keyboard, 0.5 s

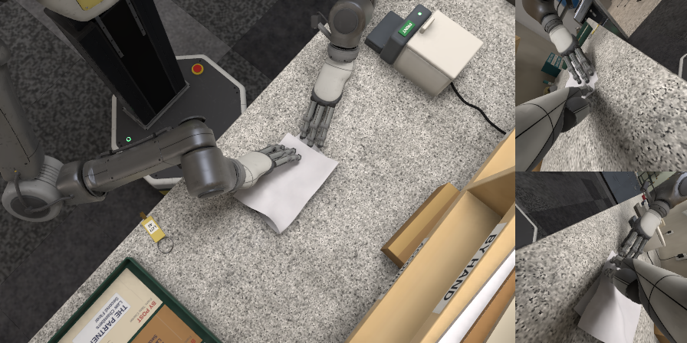R -4 946 184, 16 92 -35, 65 17 74, 40, tips 30 104 101, 29 155 104, 5 166 110, -19 156 105. L 171 960 386, 28 95 -12, 51 -4 86, 39, tips 30 -105 101, 29 -155 105, 5 -165 110, -19 -156 105. Camera 953, -1 97 23, 100 1 0

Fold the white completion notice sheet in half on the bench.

R> d13 f1 s10 e2 x1 index 0 0 1 L> x3
